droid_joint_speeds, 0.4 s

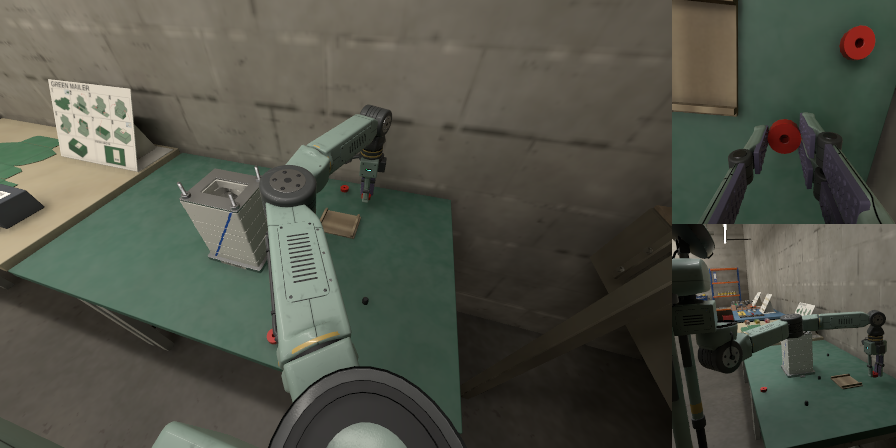R joints -38 96 92 59 84 91 -114, 880 106 61, 1 1 -100, 100 8 1, 30. Torso joints 599. Base. Camera 234 23 570, 67 20 -71, 28 -96 0

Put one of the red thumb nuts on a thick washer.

[-0.47, 0.23, -0.21, 0.40, -0.15, 0.21, -0.67, 0.99, 0.001, 0.000, 0.000, 0.000]
